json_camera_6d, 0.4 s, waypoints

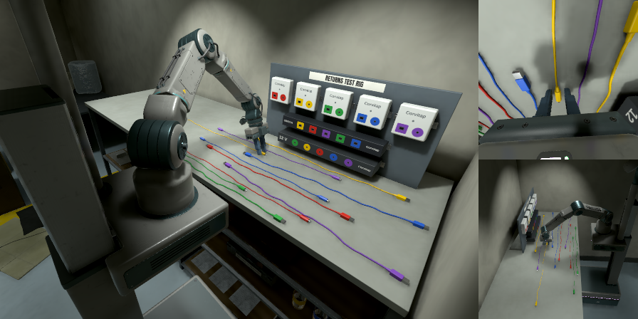R 103 -38 1126, 24 93 27, 70 -36 62, 24. Base. Camera 551, 2 -86 -51
{"arm": {"position": [0.103, -0.038, 1.126], "rotation": [-0.673, -0.043, 0.738, 0.701, -0.355, 0.618], "gripper": 0.024}, "base": [0.000, 0.000, 0.000]}

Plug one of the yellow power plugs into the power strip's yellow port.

{"arm": {"position": [0.103, -0.040, 1.124], "rotation": [-0.670, -0.044, 0.741, 0.707, -0.345, 0.618], "gripper": 0.000}, "base": [0.000, 0.000, -0.001]}
